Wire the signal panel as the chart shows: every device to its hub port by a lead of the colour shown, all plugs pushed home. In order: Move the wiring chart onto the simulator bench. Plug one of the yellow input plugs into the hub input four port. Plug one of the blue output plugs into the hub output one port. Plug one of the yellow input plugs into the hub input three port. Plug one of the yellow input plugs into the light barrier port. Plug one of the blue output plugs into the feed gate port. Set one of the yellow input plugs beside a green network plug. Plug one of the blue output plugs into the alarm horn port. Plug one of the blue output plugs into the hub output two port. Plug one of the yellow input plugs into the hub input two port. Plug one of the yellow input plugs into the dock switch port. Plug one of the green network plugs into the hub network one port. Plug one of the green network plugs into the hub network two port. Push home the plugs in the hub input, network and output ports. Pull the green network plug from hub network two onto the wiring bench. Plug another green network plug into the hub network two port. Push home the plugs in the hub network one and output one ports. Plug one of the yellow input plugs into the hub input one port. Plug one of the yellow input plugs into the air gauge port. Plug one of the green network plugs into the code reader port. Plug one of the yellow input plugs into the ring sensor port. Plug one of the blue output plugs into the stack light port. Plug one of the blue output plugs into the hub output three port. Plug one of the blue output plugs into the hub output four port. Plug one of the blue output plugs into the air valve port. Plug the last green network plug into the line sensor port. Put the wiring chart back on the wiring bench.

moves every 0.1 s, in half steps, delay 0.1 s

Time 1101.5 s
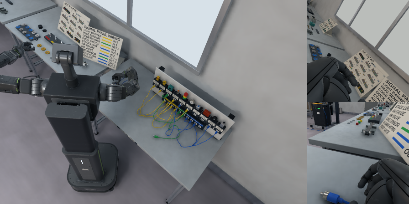C552 R454840557459581457428500570014t514521591i514558591m505537562r492533556l482533550e494780492 L315749547579526555557500418014t514479591i514442591m505463562r492467556l482467550e287718433

hold
R484502480504492504500
R468506462506486506500
R458512450506482508500
R460520450506484506500
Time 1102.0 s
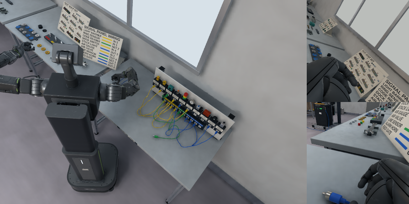C552 R452841556460581458426499568014t514521591i514558591m505537562r492533556l482533550e494781491 L315750547579526555557500418014t514479591i514442591m505463562r492467556l482467550e287718433

R472526462504488506500
R482530474
R490530484
R494526492
